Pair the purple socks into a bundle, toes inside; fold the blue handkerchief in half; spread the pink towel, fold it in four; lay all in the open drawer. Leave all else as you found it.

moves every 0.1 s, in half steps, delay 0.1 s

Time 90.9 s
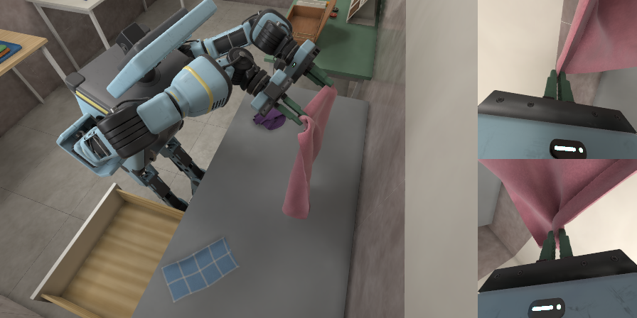C555 R536625360576538447565453560009e437604338 L559623393576538447469593521004e517633493

hold
hold
hold
hold
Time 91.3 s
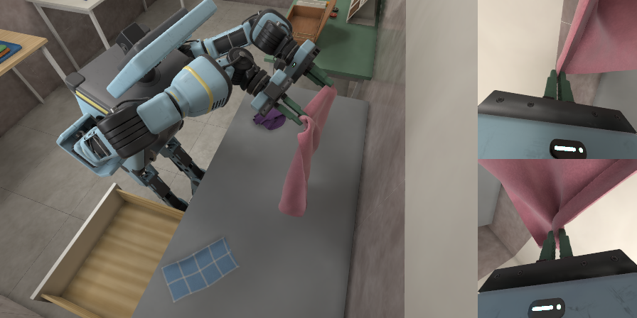C555 R536625360576538447565453560009e437604338 L559623393576538447469593521004e517633493

hold
hold
hold
hold
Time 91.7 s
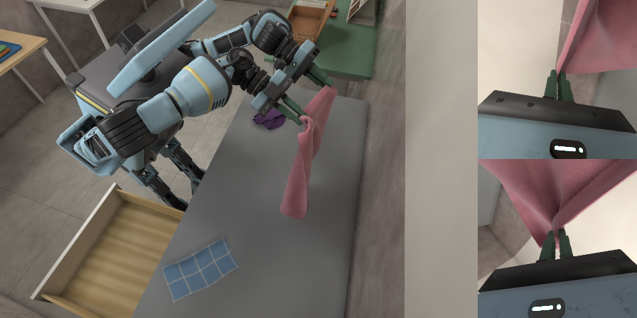C555 R536625360576538447565453560009e437604338 L559623393576538447469593521004e517633493

hold
hold
hold
hold
